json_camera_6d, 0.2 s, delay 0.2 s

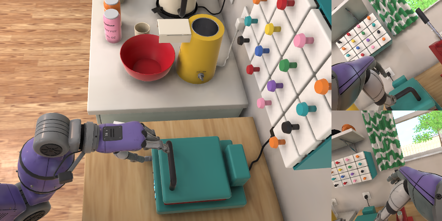R -32 235 396, 30 -36 89, 95 1 -31, 96, tips 15 -12 123, 21 106 124, 4 106 125, -13 107 122. L -30 100 683, 55 40 73, -83 37 42, 36, tips 15 -12 124, 15 -82 125, 6 -44 75, -10 -40 66. Camera 838, 8 -54 -84
{"right": {"position": [-0.032, 0.235, 0.396], "rotation": [-0.103, -0.933, -0.344, 0.950, 0.010, -0.313], "gripper": 0.096, "thumb": [0.015, -0.012, 0.123], "index": [0.021, 0.106, 0.124], "middle": [0.004, 0.106, 0.125], "ring": [-0.013, 0.107, 0.122]}, "left": {"position": [-0.030, 0.100, 0.683], "rotation": [0.106, 0.839, -0.534, -0.827, 0.372, 0.421], "gripper": 0.036, "thumb": [0.015, -0.012, 0.124], "index": [0.015, -0.082, 0.125], "middle": [0.006, -0.044, 0.075], "ring": [-0.010, -0.040, 0.066]}}

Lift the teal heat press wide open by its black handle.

{"right": {"position": [-0.032, 0.235, 0.396], "rotation": [-0.104, -0.933, -0.343, 0.950, 0.010, -0.314], "gripper": 0.096, "thumb": [0.015, -0.012, 0.123], "index": [0.021, 0.106, 0.124], "middle": [0.004, 0.106, 0.125], "ring": [-0.013, 0.107, 0.122]}, "left": {"position": [-0.025, 0.105, 0.692], "rotation": [0.075, 0.842, -0.535, -0.835, 0.346, 0.427], "gripper": 0.027, "thumb": [0.015, -0.021, 0.124], "index": [0.015, -0.073, 0.125], "middle": [0.006, -0.044, 0.075], "ring": [-0.010, -0.040, 0.066]}}
